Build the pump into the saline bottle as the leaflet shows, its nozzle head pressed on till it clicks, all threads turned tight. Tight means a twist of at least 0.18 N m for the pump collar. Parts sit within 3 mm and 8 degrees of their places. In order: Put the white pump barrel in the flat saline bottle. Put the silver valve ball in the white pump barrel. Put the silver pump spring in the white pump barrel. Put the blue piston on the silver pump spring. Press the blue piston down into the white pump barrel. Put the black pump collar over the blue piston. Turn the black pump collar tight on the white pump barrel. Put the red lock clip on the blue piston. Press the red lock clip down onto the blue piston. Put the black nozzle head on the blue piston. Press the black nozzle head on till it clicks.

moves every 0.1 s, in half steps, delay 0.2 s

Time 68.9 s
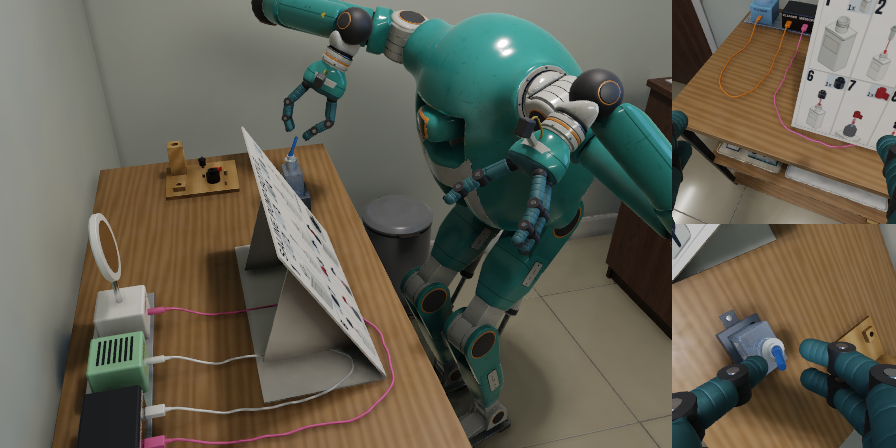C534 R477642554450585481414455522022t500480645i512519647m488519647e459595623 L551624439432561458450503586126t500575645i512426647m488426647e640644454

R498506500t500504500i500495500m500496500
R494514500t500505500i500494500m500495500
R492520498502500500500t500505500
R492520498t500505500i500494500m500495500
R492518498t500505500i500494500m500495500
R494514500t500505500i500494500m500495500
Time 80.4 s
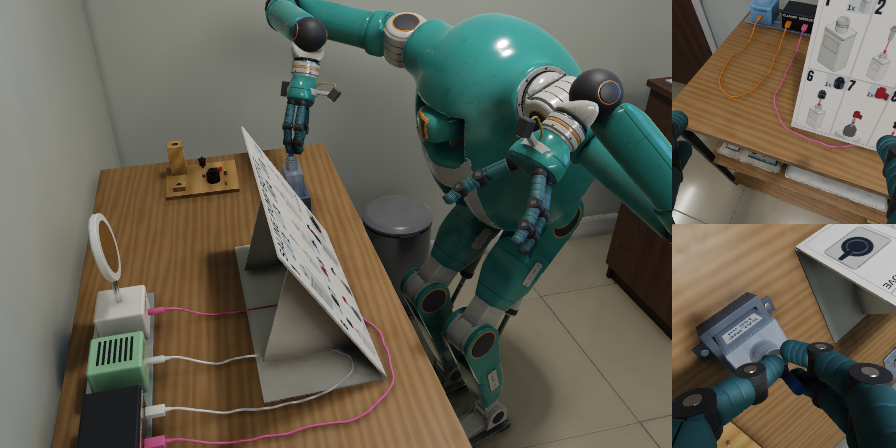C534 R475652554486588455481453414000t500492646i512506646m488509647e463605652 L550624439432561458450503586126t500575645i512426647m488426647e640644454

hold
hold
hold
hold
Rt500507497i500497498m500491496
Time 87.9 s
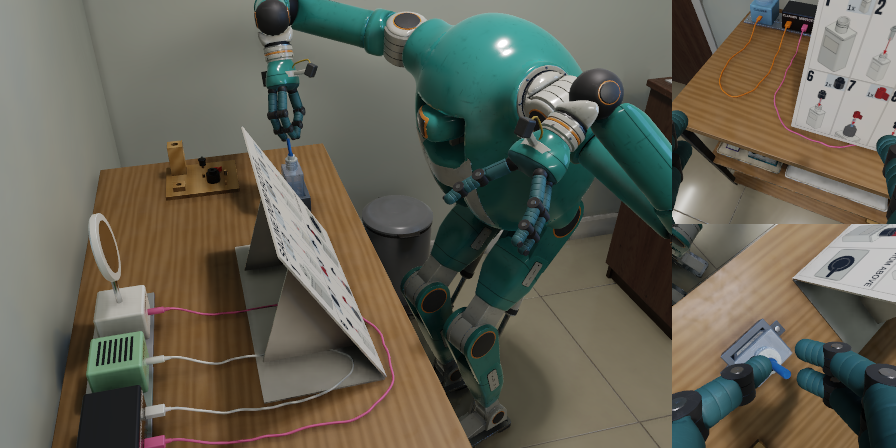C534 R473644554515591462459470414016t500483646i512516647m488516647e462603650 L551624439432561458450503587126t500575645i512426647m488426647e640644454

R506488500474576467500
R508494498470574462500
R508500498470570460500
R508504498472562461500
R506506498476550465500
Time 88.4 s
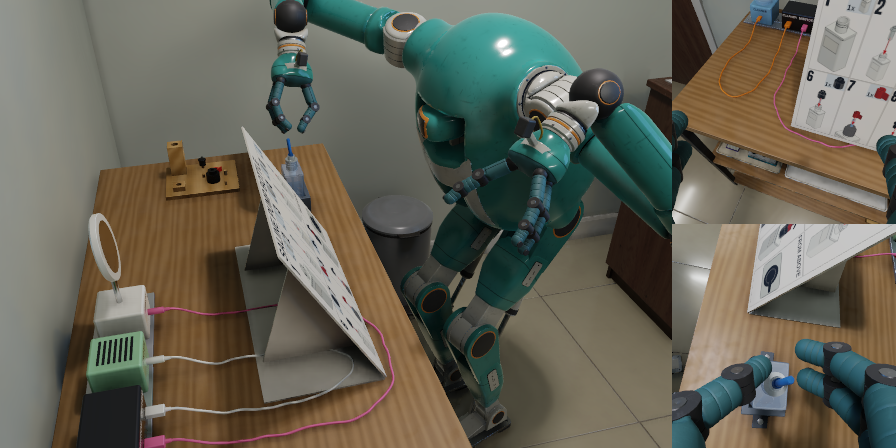C534 R474640553503578437409475465016t500483646i512516647m488516647e469601664 L551624439432561459450503587126t500575645i512426647m488426647e640644454

R504506500481534475500
R502504500489520483500
hold
R500502500498502498500
hold
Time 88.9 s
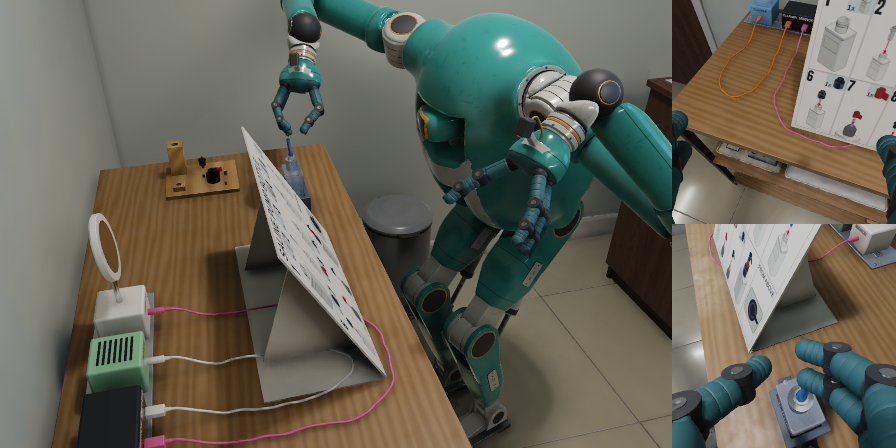C534 R476640552494564424400500508016t500483646i512516647m488516647e475601672 L551624439432561458450503587126t500575645i512426647m488426647e640644454

R500500500
R500500500e502492500
R500504498
R500506498
R502512498
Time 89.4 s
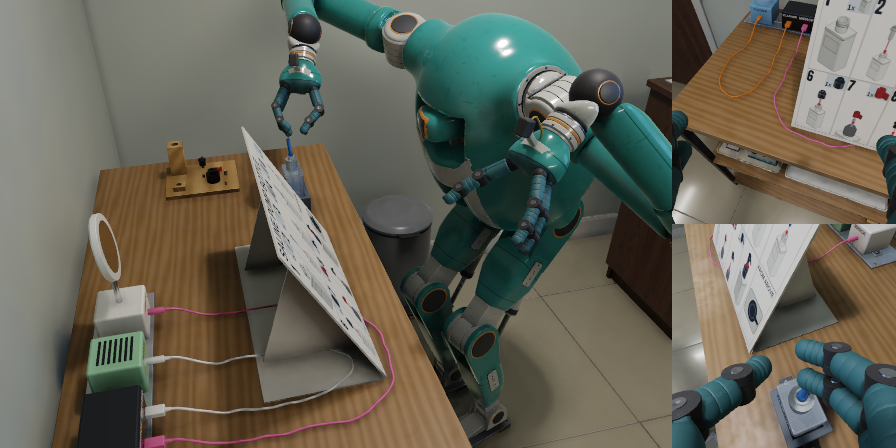C534 R475641552494564423400500509016t500483646i512516647m488516647e475600672 L550624439432561458450503587126t500575645i512426647m488426647e640644454

R502514500
R500516500
R500520502502502500500
R500524502
R500516500
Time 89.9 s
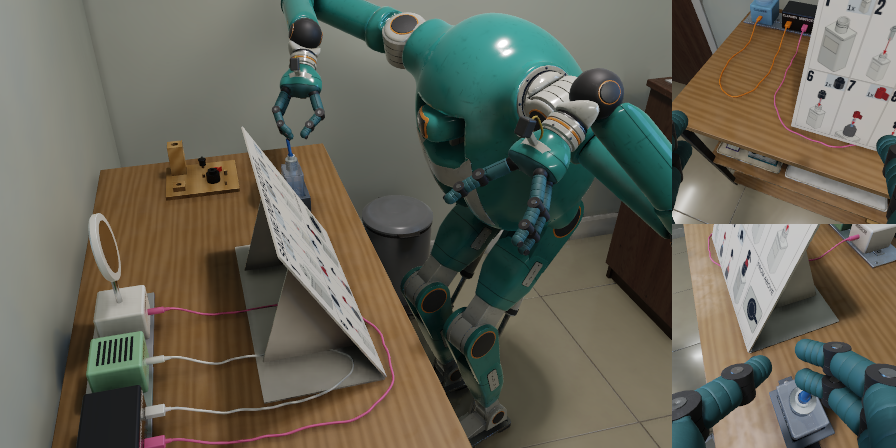C534 R476644552493564423400500509016t500483646i512516647m488515646e475601672 L551624439432561458450503586126t500575645i512426647m488426647e640644454

R500512500
R500504500
R500492502
R500480502
R500478500
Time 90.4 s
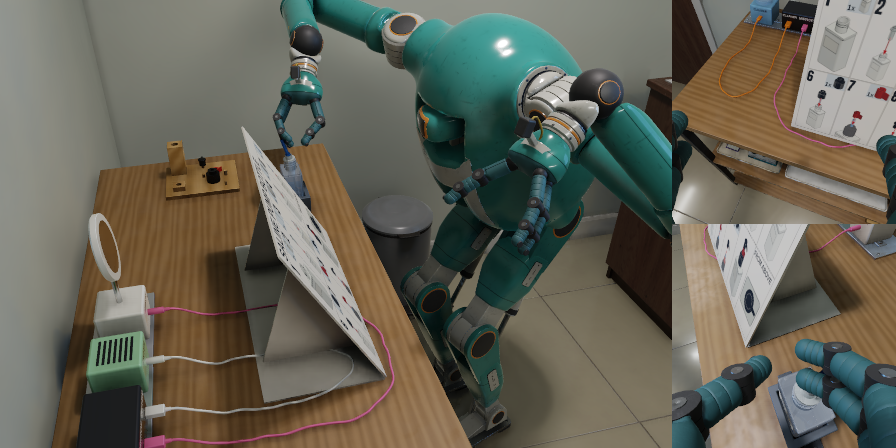C534 R476647552493564424400500509016t500483646i512516647m488516647e474602671 L551624439432561458450503586126t500575645i512426647m488426647e640644454

R500484500
R500494500
hold
hold
hold
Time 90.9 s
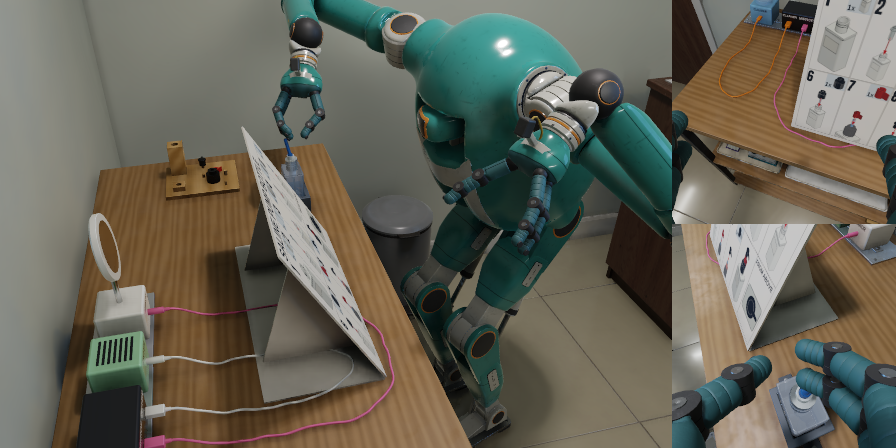C534 R476643552493564424400500509016t500483646i512516647m488516647e475601672 L551624439432561458450503587126t500575645i512426647m488426647e640644454

R500494500500498500500
R500490500502496502500
R498490500508492504500
R498490498514486509500
R496494498519480511500
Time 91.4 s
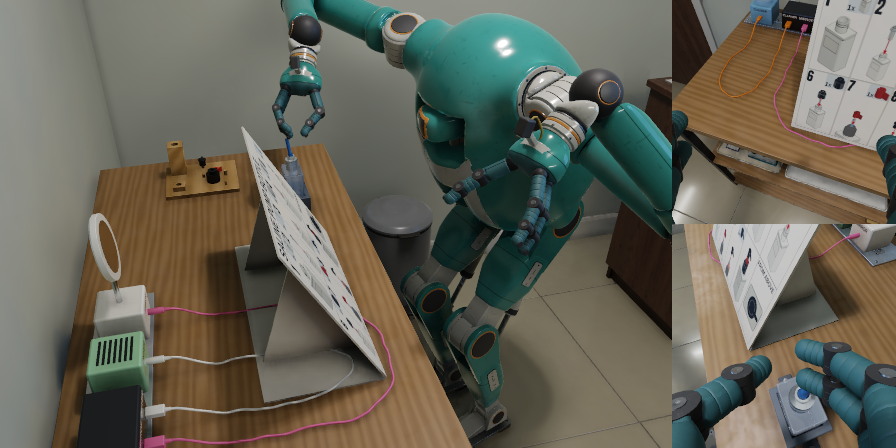C534 R476642552493565424400499508016t500483646i512516647m488516647e475600672 L551624439432561458450503586126t500575645i512426647m488426647e640644454

R496498498521476513500
R496500498523476513500
R496500498523476513500
R496500498523476513500
R496502498523476513500
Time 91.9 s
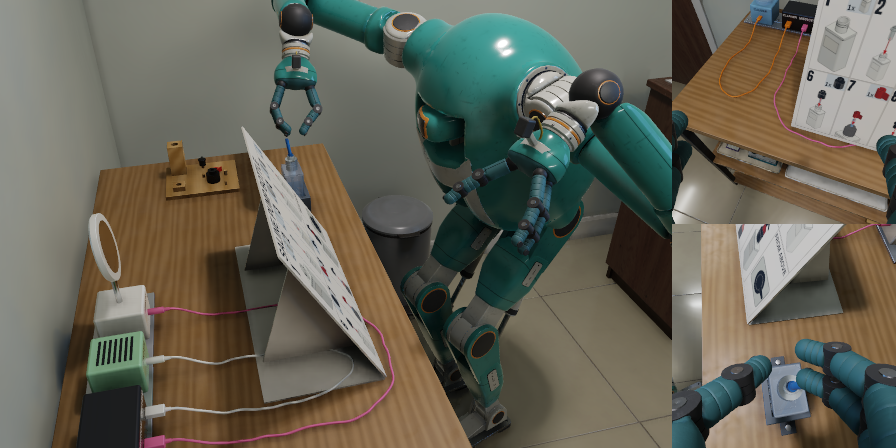C534 R475641552500578438402488485016t500483646i512516647m488516647e470601664 L551624439432561458450503586126t500575645i512426647m488426647e640644454

R496502498523476513500
R494500498523476513500
R494500498523476513500e484486451
R496500498523476513500
R496500498523474515500
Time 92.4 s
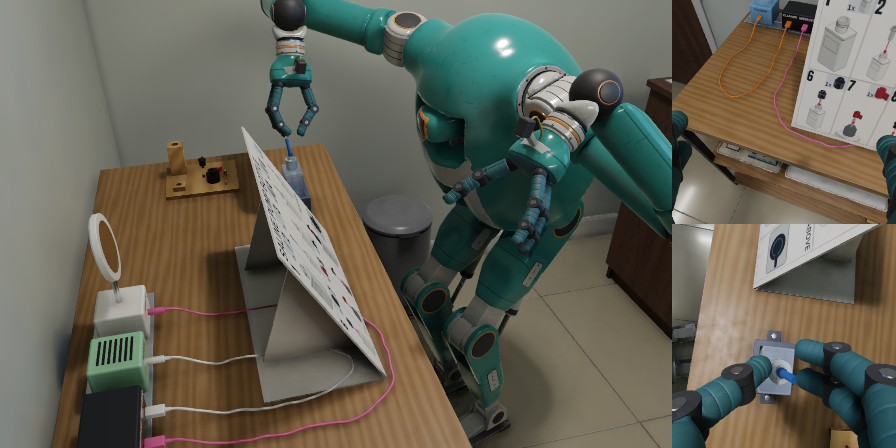C534 R474641552502589455409483462016t500483646i512516647m488516647e464601652 L550624439432561458450503586126t500575645i512426647m488426647e640644454

R496502498523474515500
R496502498521478513500
R498504498519480511500
R498506500514486509500
R498506500508492504500
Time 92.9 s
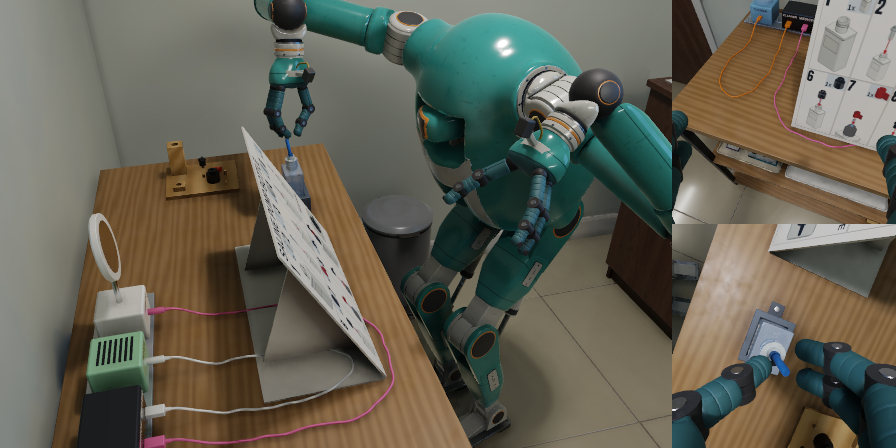C534 R473642552498597477425483436016t500483646i512516647m488516647e460598639 L550624439432561458450503586126t500575645i512426647m488426647e640644454

R500504500504496502500
hold
hold
R500504500
R498512500
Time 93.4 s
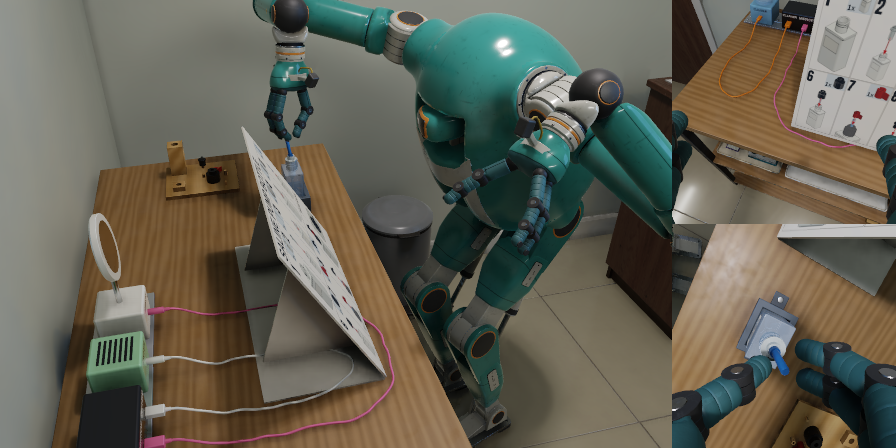C534 R472643552496598482429485431016t500483646i512516647m488516647e459597635 L551624439432561458450503586126t500575645i512426647m488426647e640644454

R498518502
R498522502
R500522500
R502522500
R500518500
